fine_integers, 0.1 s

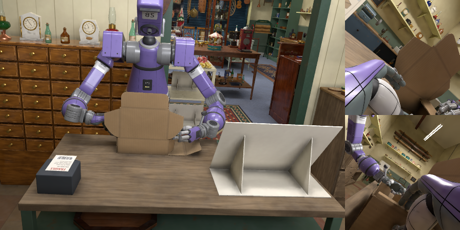R 457 -106 69, 3 65 -76, 5 76 65, 39, tips 15 22 123, 23 76 125, 6 76 124, -10 40 62. L 461 126 77, -3 -100 -8, -99 4 -11, 63, tips 21 -10 125, 24 -88 126, 8 -89 126, -10 -41 61. Base. Camera 1776 22 630, -94 7 -33, 5 100 7
45683,-10590,6901,828,29342,10827,3892,1484,2226,12349,2285,7620,12503,620,7615,12391,-992,4007,6166,46102,12628,7714,11815,-13681,12264,6298,2055,-1024,12542,2359,-8756,12571,795,-8889,12574,-1005,-4121,6055,0,0,0

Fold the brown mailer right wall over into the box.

45714,-10549,6831,830,29350,10830,3799,1583,2324,12250,2286,7553,12501,617,7532,12403,-992,4010,6238,45987,12630,7236,11873,-13686,12201,6793,1491,-563,12442,2359,-8911,12572,594,-8918,12574,-1004,-4089,6178,0,8,-1
